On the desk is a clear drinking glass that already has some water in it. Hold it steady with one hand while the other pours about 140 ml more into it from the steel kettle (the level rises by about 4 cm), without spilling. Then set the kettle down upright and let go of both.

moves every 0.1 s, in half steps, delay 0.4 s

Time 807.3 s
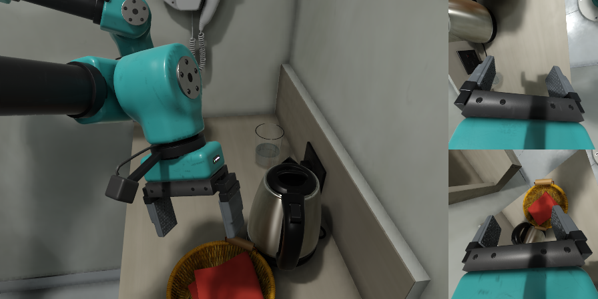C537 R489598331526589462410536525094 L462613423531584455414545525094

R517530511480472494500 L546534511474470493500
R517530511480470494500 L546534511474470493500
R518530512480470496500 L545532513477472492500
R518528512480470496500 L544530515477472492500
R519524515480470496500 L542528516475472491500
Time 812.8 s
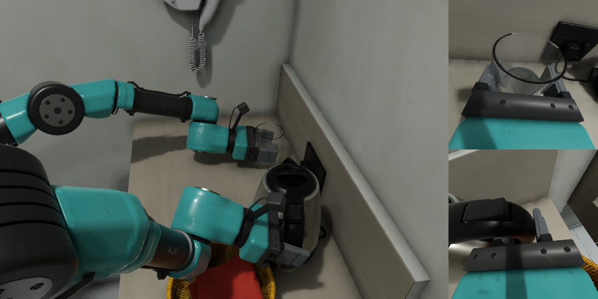C537 R533636355593536493493498400036 L533653452599513501501500400074

R500496500
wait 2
R500484500
R500472500
R499460502
R497454501511500497500
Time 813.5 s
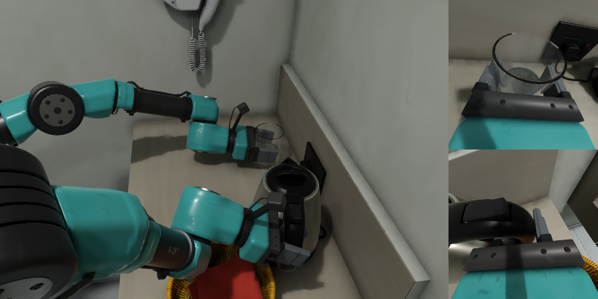C537 R533636355593536493494498400036 L533653452599513501501500400074

R497458501513500498500
R500468500
hold
R500492500
hold
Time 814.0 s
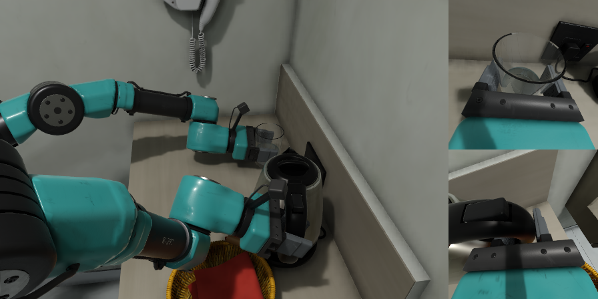C537 R533628355593535493494498400036 L533653452599513501501500400074

hold
R495494527
R490490552
R484484576504500500500
R486476585498500499500
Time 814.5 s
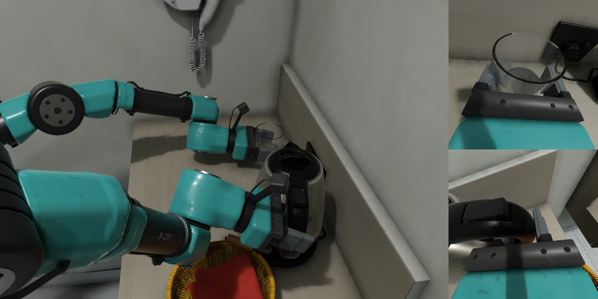C537 R533626355593536494494499400036 L533653452599513501501500400074

R485464594493500501500
R488454589487500502500
R489452580481498501500
R493458567475498500500
R499466556473500499500
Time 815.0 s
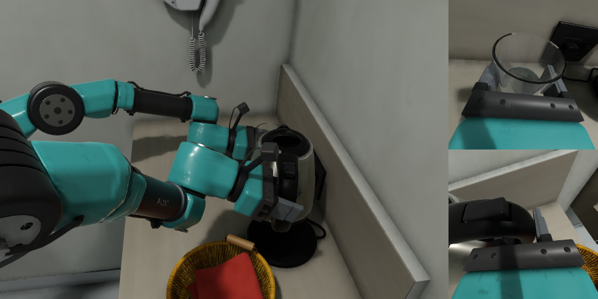C537 R530622371593536491493493401036 L533653452599513501501500400074

R501476548475500500500
R501480544474500502500
R501480541474498502500
R501480539474498502500
R502478535472500501500
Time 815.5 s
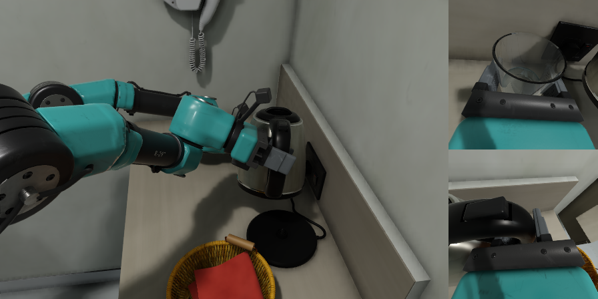C537 R529613390592533480493464407035 L533653452599513501501500400074

R500474534472500501500
R501472528475498500500
R503470524478498499500
R501472523479498498500
R504474522480496498500
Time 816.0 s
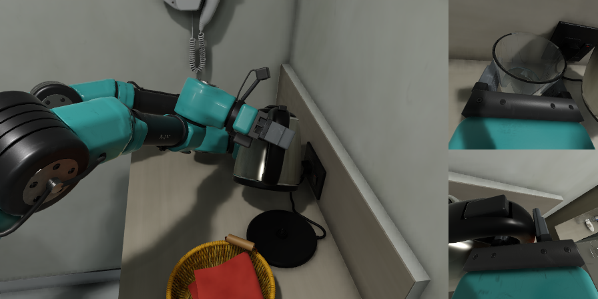C537 R529608400592527470494436423035 L533653452599513501501500400074

R508476523473494499500
R511474522473492499500
R511478522479490500500
R510478519487490500500
R508486515491492500500
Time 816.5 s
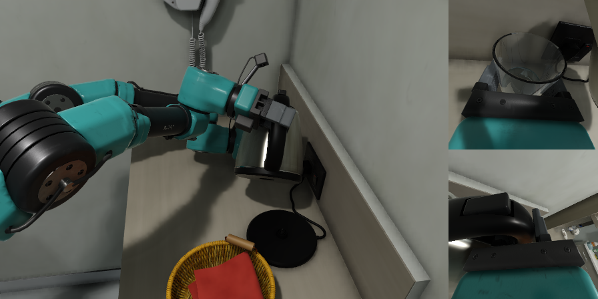C537 R530601407593518467495419441033 L533653452599513501501500400074

R505490507496496498500
hold
R500496500
hold
hold
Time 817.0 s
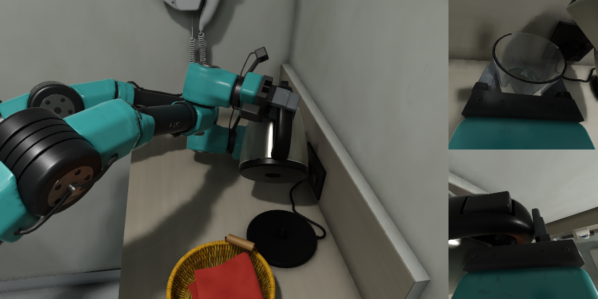C537 R533597412595512471498410457032 L533653452599513501501500400074

hold
hold
R499496502502500501500
hold
R498496499
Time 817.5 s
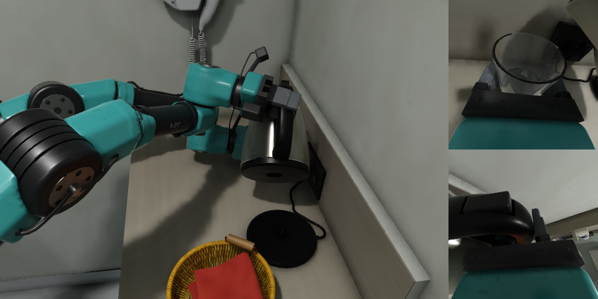C537 R533597412595511471497410457032 L533653452599513501501500400074

hold
hold
hold
hold
hold
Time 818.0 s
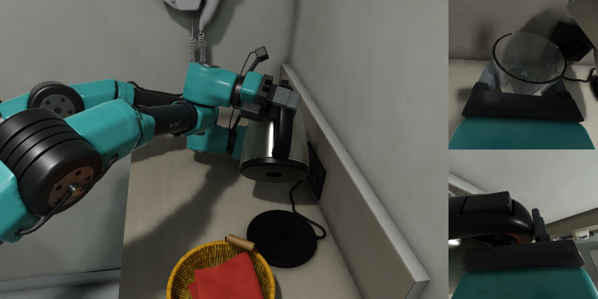C537 R533597412595511471498410457032 L533653452599513501501500400074

hold
hold
hold
hold
hold
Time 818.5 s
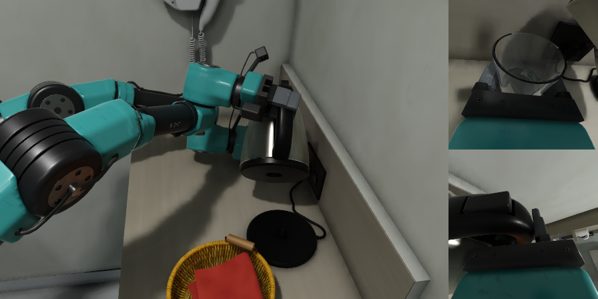C537 R533597412595511471498410457032 L533653452599513501501500400074

hold
hold
hold
hold
hold
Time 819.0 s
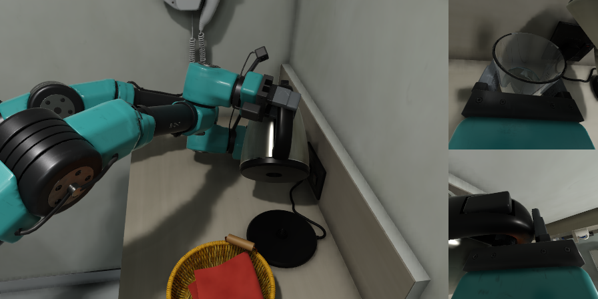C537 R533597412595511471498410457032 L533653452599513501501500400074

hold
hold
hold
hold
hold
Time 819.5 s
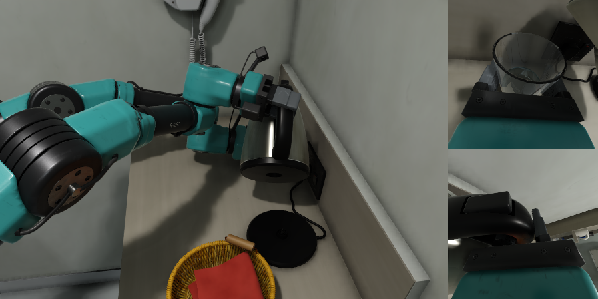C537 R533597412595511471498410457032 L533653452599513501501500400074

hold
R502492508496498500500
R506486514489494499500
R508482518484490496500
R508480518482488495500
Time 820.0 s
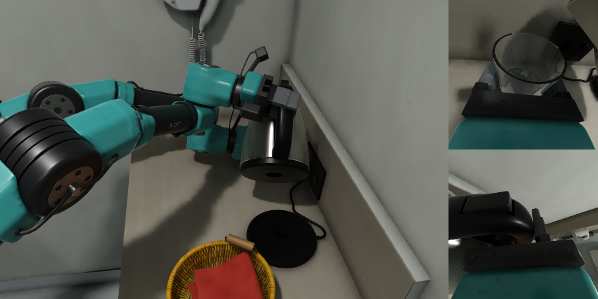C537 R533597412595511471498410457032 L533653452599513501501500400074

R507484520484490496500
R505484516486492497500
R505488512489492499500
R504488509492494498500
R502490508494498499500
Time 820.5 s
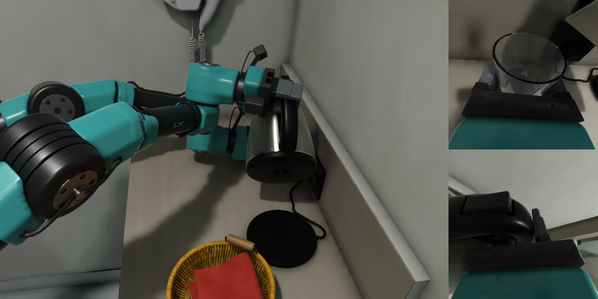C537 R535593416597504477497405469032 L533653452599513501501500400074

R502492505496498500500
R500492504498498499500
hold
R500496504496498500500
R500494504
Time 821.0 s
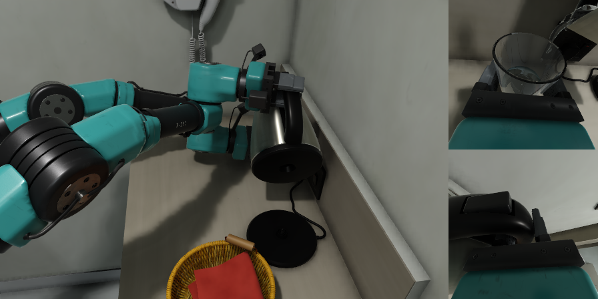C537 R536591419598501481497403478032 L533653452599513501501500400074

hold
R500496500
hold
hold
hold
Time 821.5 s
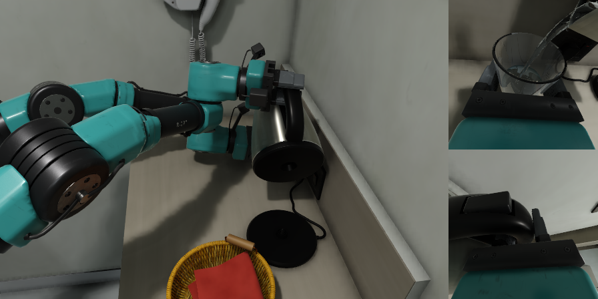C537 R536591420599500483496402480032 L533653452599513501501500400074

R500496500498500499500
hold
hold
R499496502496500500500
R501494503493500501500
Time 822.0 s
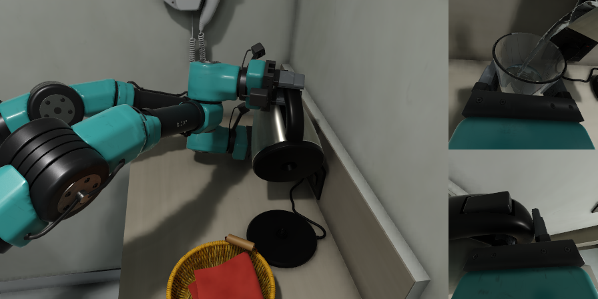C537 R536591420599500483496402480032 L533653452599513501501500400074

R501494503496500500500
R501494503498498499500
hold
R499496502
R501496503498500499500
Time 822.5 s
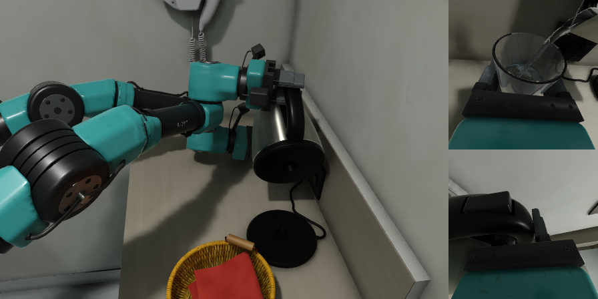C537 R536590420599499483496401483032 L533653452599513501501500400074

R501494503
R499494502497500501500
R499494502
R501496503498498499500
R501496503
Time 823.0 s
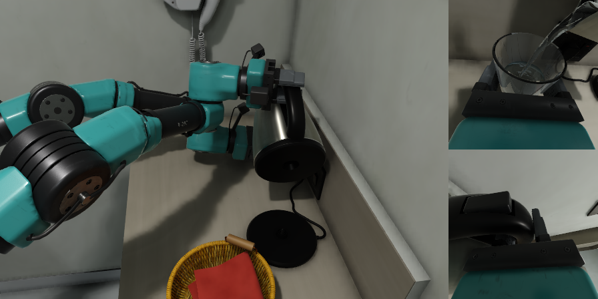C537 R537590421599498484496401484032 L533653452599513501501500400074

R499494502496500500500
hold
R501496503
hold
R499496502497498501500
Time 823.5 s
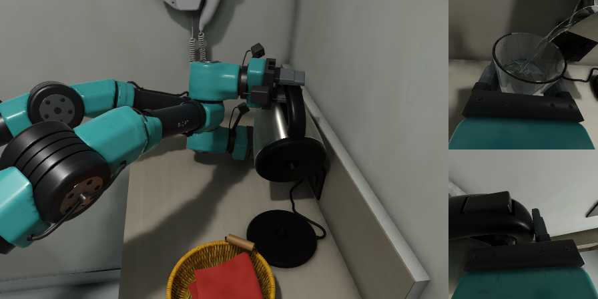C537 R537590422599498485496401485032 L533653452599513501501500400074

R499496502
R501494503498500499500
R501496503498500499500
R499496502
R499496502497500501500
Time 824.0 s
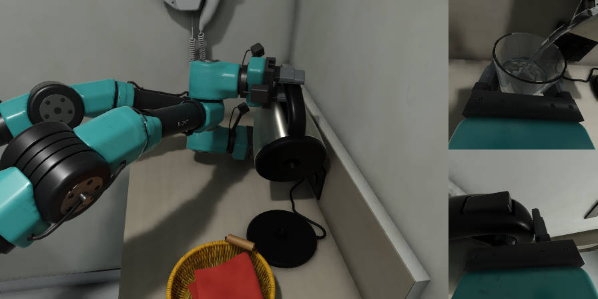C537 R536589422599498485496401487032 L533653452599513501501500400074

hold
R500496500498500499500
hold
hold
hold
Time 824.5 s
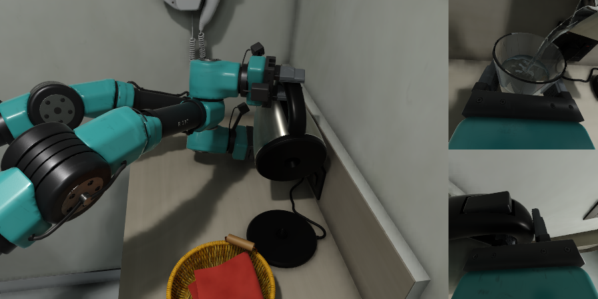C537 R537589423599498485496401488032 L533653452599513501501500400074

hold
R499496502498498499500
R500496504
hold
R499498497
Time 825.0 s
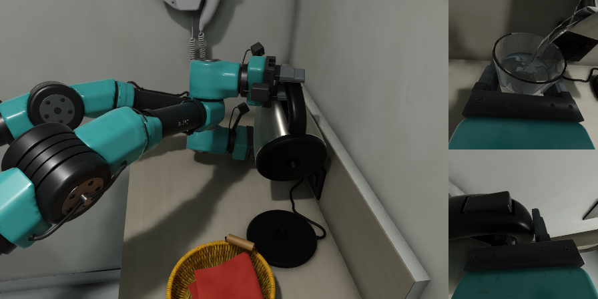C537 R537589423599498485496401488032 L533653452599513501501500400074

R496504482509504500500
R492516464520508502500
R488524455526512503500
R485528451529514502500
R483532452531514501500
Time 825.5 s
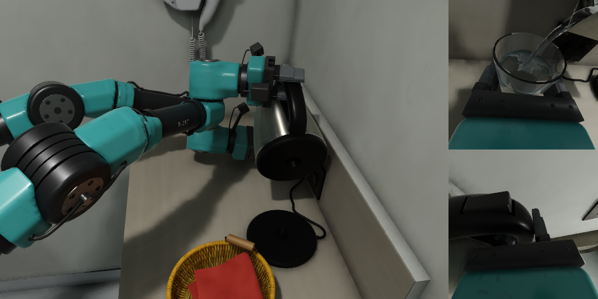C537 R536589423599497486495401487032 L533653452599513501501500400074

R482532454532514499500
R483532457532514499500
R483534459534510500500
R490534460535506498500
R495532463535502498500
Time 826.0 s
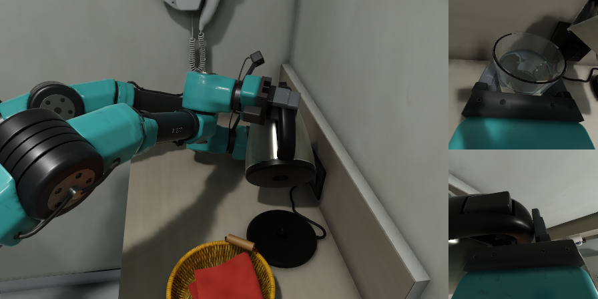C537 R533596412597504477495407463032 L533653452599513501501500400074

R497528467535502498500
R497520469535502498500
R497516467537502499500
R498512462538502498500
R496512461538502498500
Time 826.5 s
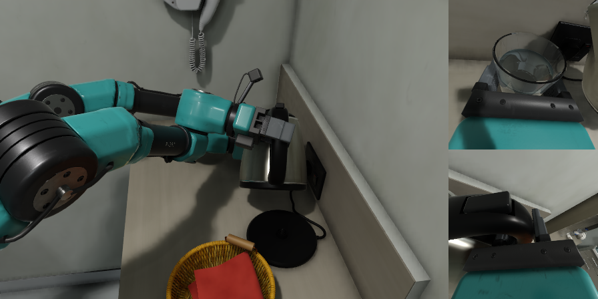C537 R530607400595512473490426433032 L533653452599513501501500400074

R497514460538502498500
R499514456538502498500
R501518453538502498500
R502526442536502497500
R506536430534502496500
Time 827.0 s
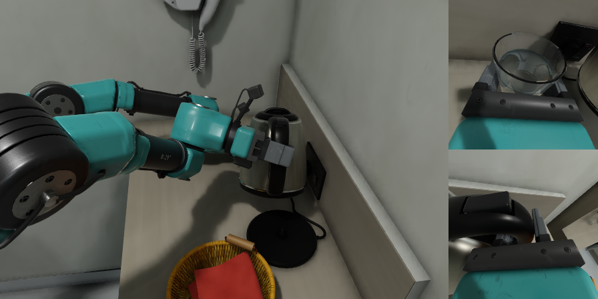C537 R529612390595519477489453413032 L533653452599513501501500400074

R509540421528502499500
R512540415521502500500
R513536421
R513528430510500499500
R510520448
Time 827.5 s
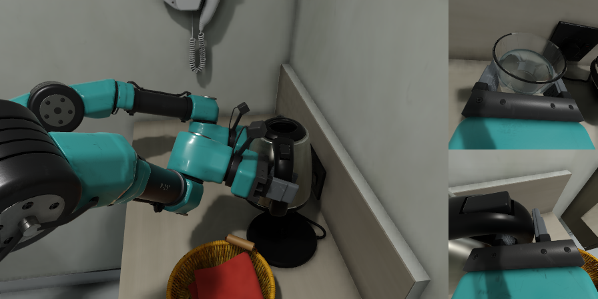C537 R530620374596523483487482403033 L533653452599513501501500400074

R507512463
R502506480
R501498494
hold
hold
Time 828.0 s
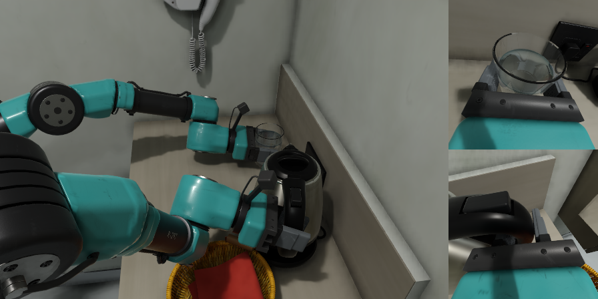C537 R534629356596523484487487402033 L533653452599513501501500400074

R497506501508498502500
R497516501509496505500
R498520499
R500520500
R500518500
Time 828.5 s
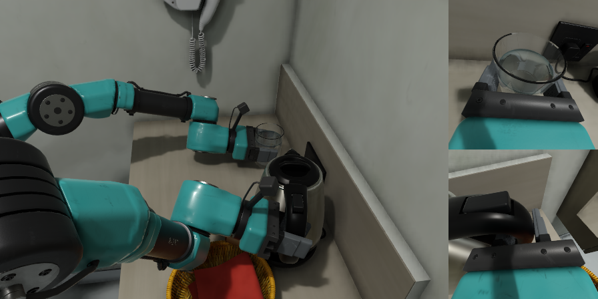C537 R534630355596524484487487402033 L533653452599513501501500400074

R499512502
R499504502
hold
R500502500
hold
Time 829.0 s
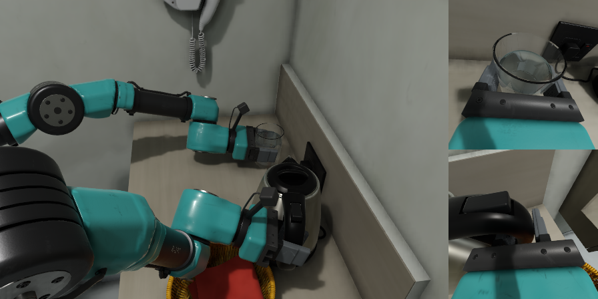C537 R534635354596525486488488401033 L533653452599513501501500400074

R502506501504500500511 L500500500500500500520
hold
hold
hold
hold
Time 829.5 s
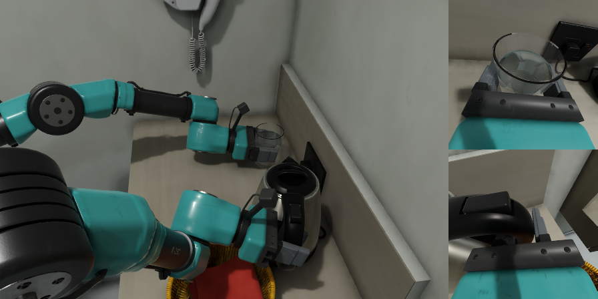C537 R534636355596526486489489401033 L533653452599513501501500400074

hold
R497500501502500501500 L497500501
R488498501507502504500 L484496500
R476492503512504507500 L466492500
R453484507515504506500 L450488500
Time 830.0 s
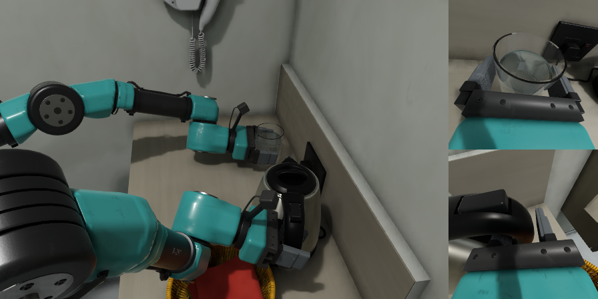C537 R534636355596526486489490401044 L533653452599513501501500400094

R435476511513504505500 L438484501
R430464512509502505500 L435472499
R435454511505502503540 L437462498
R442446507502502501540 L444452499
R448442508500500500540 L450448500
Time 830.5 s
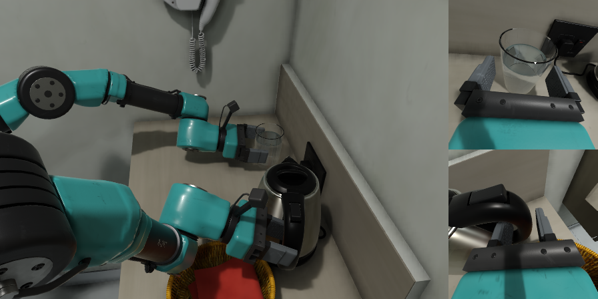C537 R526634356594531487486499401044 L525651452599513501501500400094

R453442507500500500539 L457450500
R460448506 L463458501
R470460504 L473466499
R478472504 L479474500
R488484501 L489488499
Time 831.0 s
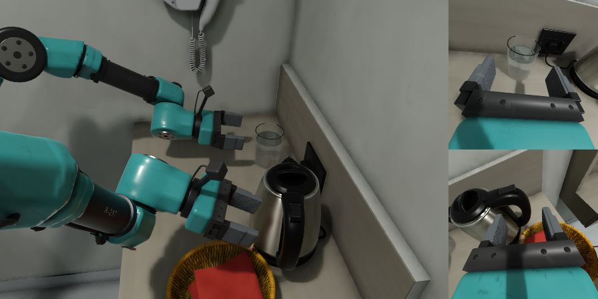C537 R510620358594533487486502401069 L509640452599513501501501400094

hold
hold
hold
hold
hold
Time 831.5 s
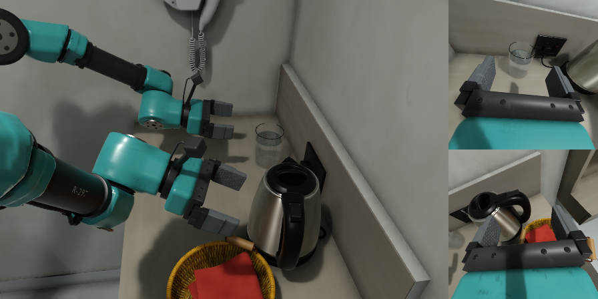C537 R503612359594533487486502401094 L504633451599513501501501400094

R500502500
R502502501
hold
hold
hold
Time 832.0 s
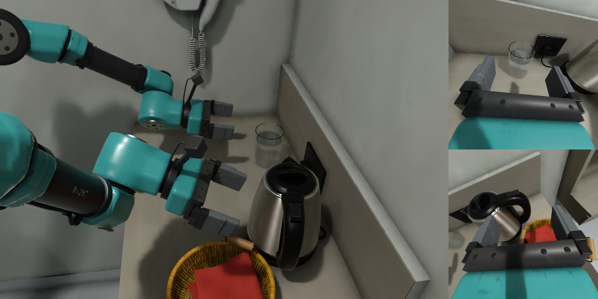C537 R503612358594533487485502401094 L504633451599513501501500400094

hold
hold
hold
hold
hold
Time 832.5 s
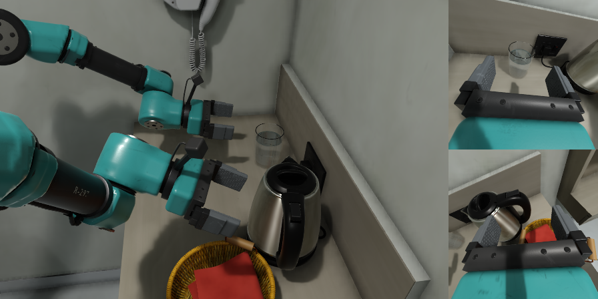C537 R504612359594533487485502401094 L504633451599513501501500400094

hold
hold
hold
hold
hold
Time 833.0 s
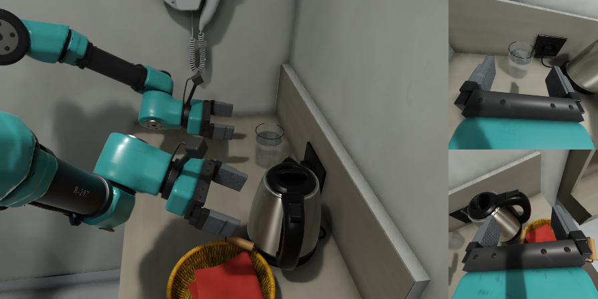C537 R504612359594533487486502401094 L504633451599513501501500400094

hold
hold
hold
hold
hold
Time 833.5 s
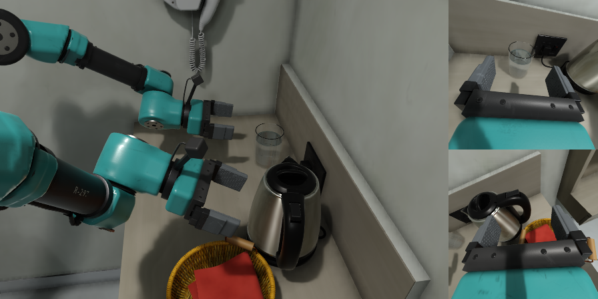C537 R504612359594533487485502401094 L504633451599513501501500400094

done
